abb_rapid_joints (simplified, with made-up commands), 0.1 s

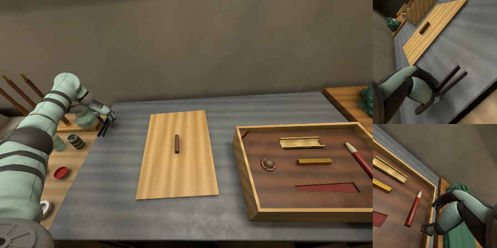R joints 37 85 -13 117 91 -85 66, 519 -359 173, 0 -1 -100, 100 0 0, 45, tips 13 10 105, 18 68 105, 3 69 106. L joints 50 68 -15 40 126 -113 -58, 505 581 40, -7 20 -98, -34 92 22, 13, tips 13 -27 105, 18 -52 106, 3 -52 105. Torso joints 168. Base. Head 21 35. Camera 192 32 522, 62 29 -73, 35 -93 -8
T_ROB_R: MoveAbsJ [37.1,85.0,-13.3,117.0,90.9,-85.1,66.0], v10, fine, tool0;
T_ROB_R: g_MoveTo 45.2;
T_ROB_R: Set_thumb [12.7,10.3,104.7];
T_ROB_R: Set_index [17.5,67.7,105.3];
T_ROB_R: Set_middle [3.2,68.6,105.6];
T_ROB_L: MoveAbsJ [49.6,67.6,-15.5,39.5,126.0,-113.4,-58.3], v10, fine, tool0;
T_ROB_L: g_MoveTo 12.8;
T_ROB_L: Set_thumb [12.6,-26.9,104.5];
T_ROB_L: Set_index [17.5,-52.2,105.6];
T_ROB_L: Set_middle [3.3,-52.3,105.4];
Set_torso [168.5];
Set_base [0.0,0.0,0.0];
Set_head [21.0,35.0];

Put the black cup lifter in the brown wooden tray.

T_ROB_R: g_MoveTo 45.6;
T_ROB_R: Set_thumb [12.8,9.8,104.7];
T_ROB_R: Set_index [17.5,67.9,105.3];
T_ROB_R: Set_middle [3.2,68.5,105.6];
T_ROB_L: MoveAbsJ [51.2,70.5,-14.7,41.5,131.3,-119.1,-53.0], v200, fine, tool0;
T_ROB_L: g_MoveTo 0.2;
T_ROB_L: Set_thumb [13.7,-40.1,100.1];
T_ROB_L: Set_index [17.0,-42.3,102.5];
T_ROB_L: Set_middle [3.5,-46.7,103.3];
